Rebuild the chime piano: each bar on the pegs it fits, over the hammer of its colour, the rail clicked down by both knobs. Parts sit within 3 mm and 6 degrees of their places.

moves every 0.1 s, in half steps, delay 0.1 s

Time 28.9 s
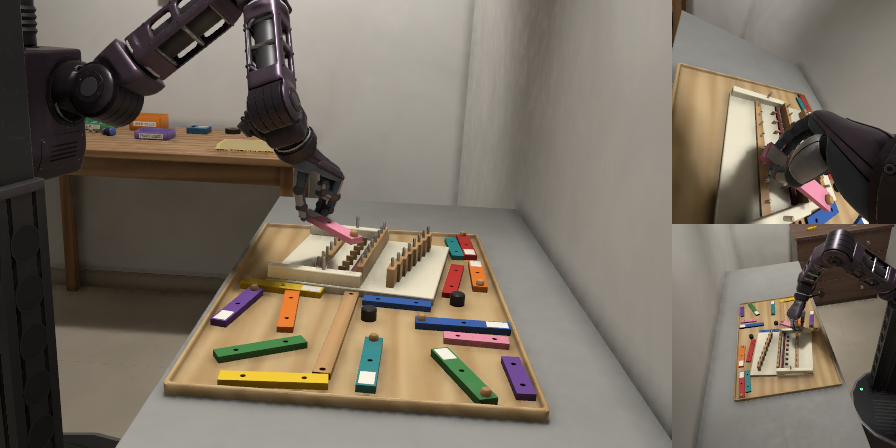C516 R493573525496600505571499570019t512522604i520554605m505554605r492535547l482535543e464483547

R444502510502420504500e480488451
R449504510499428504500e481492460
R461504508499444502500e485494470
R475510506499462502500e498504480
R489530504e514520485
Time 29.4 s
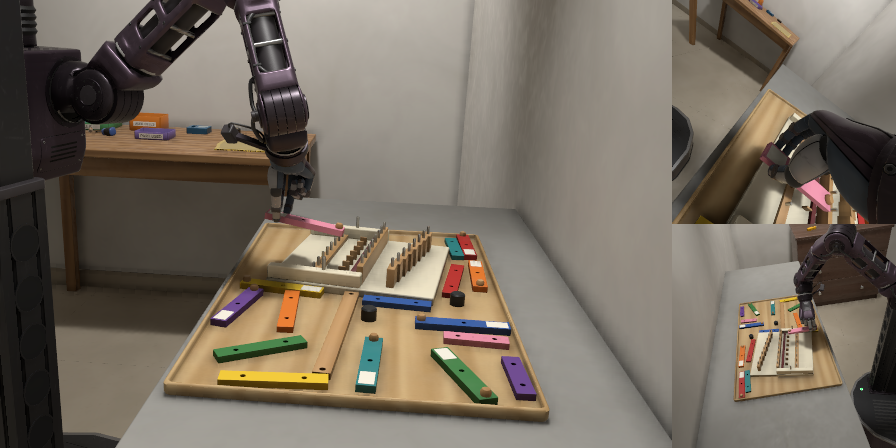C516 R481574527491600502520500598019t512522604i520554605m505554605r492535547l482535543e459480536

R498550503
R499554502
R499544502
R499522502
R499506502
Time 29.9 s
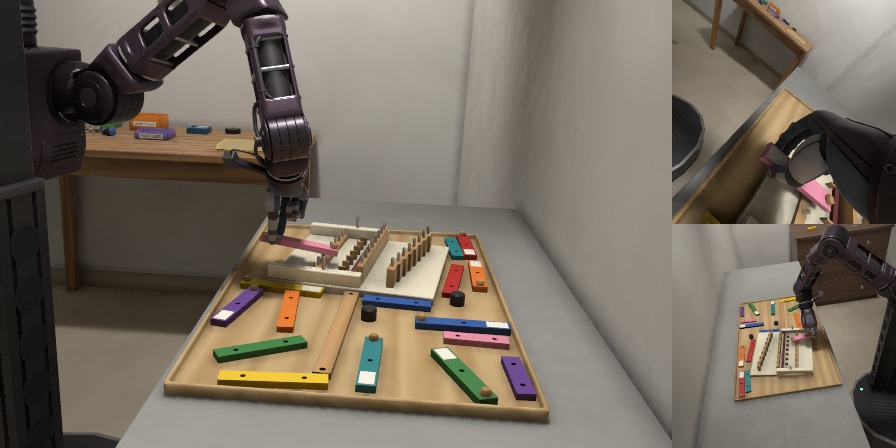C516 R479584527490599501508500600019t512522604i520554605m505554605r492535547l482535543e463486532

Rt501512497m500495499r499501500
hold
R499500502500498500500
hold
Rr500499502
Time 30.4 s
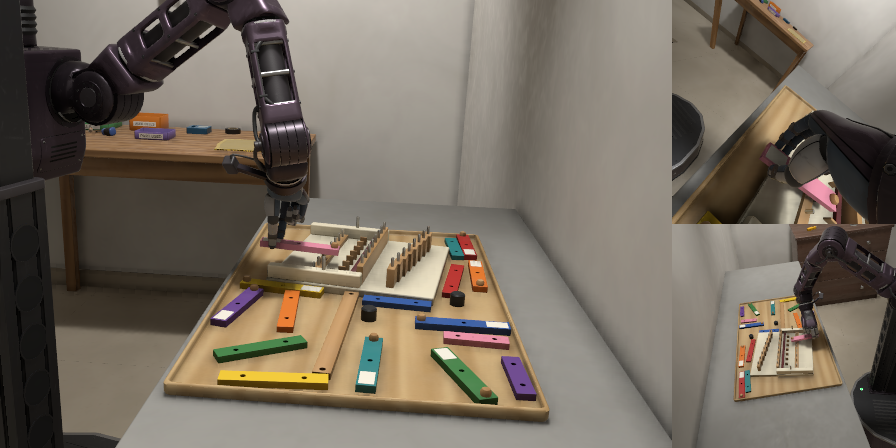C516 R479585527490599501508500600019t512522604i520554605m505554606r491536547l482535543e463486531

hold
hold
Rr500499501
Rr500499501
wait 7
R500498500
hold
hold
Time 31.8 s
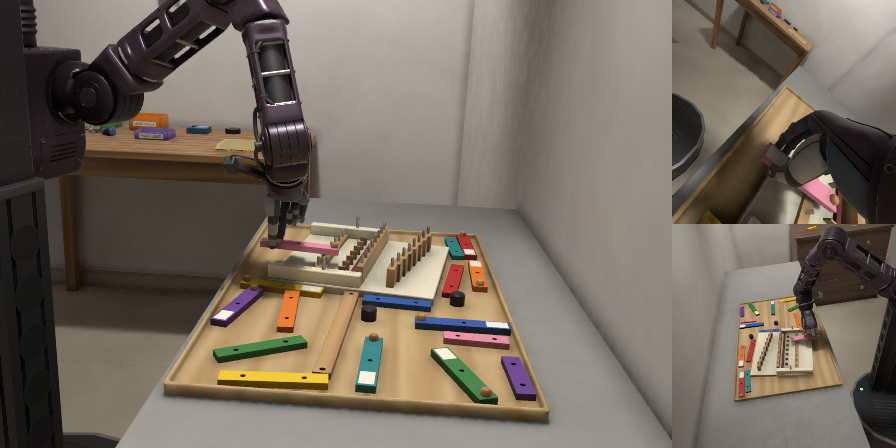C516 R479585527490599501507500600019t512522605i520554605m505554606r491534550l482535543e463486531

hold
R499470502
R500444500
R505438494500504500500
R512456481499510502500
